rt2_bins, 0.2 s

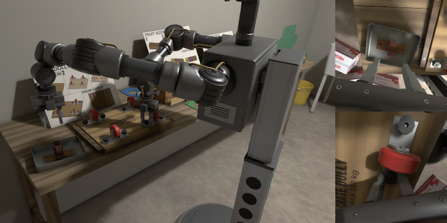R 459 44 44, -1 0 -100, -98 -19 1, 31. L 642 441 174, 0 0 -100, -47 -88 0, 52. Base. Camera -216 1004 751, 44 -76 -48, -85 -52 4

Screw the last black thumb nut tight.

0 128 128 128 128 128 219 184 128 128 128 128 128 128 136 128 128 128
